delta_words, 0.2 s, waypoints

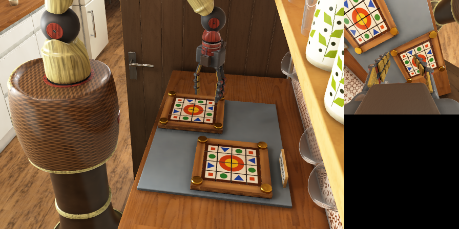R 135 654 1128, 0 100 0, -85 0 53, 75. Base. Camera 843, 0 55 83, 100 0 0

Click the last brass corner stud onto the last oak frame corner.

done
